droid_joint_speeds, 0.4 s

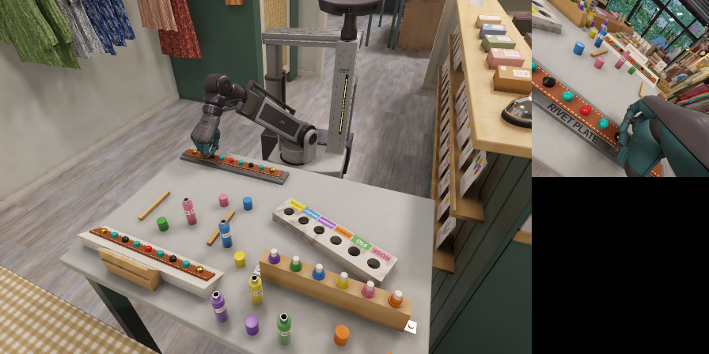R joints 26 131 39 13 -96 -15, 512 -164 22, 0 1 -100, 100 -10 0, 0, tips 16 43 98, 21 51 98, 7 33 72, -8 29 65, -17 30 58. Torso joints 240. Base. Camera 1221 309 581, -73 -29 -62, -34 94 -5

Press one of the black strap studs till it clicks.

[-0.04, 0.09, 0.032, -0.02, -0.08, 0.05, 1.00, 0.000, 0.000, 0.000, 0.000, -0.005, -0.002, 0.000, 0.002, 0.003, -0.001, 0.000, 0.000, 0.000, 0.003, 0.004, 0.001, 0.000, 0.000, 0.000]
